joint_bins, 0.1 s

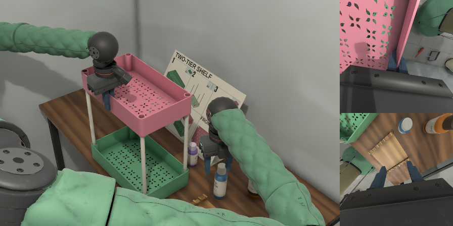R joints 67 40 -83 109 70 -88 3, 699 -109 947, 0 0 -100, 91 -42 0, 55. L joints 54 58 -62 135 74 -101 -19, 542 228 1061, 0 0 -100, -100 0 0, 3. Torso joints 810. Base. Camera -27 -769 1879, 51 62 -60, 78 -63 0

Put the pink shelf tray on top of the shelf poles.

128 128 128 128 128 128 128 126 127 128 128 128 127 129 128 0 128 128 128 128
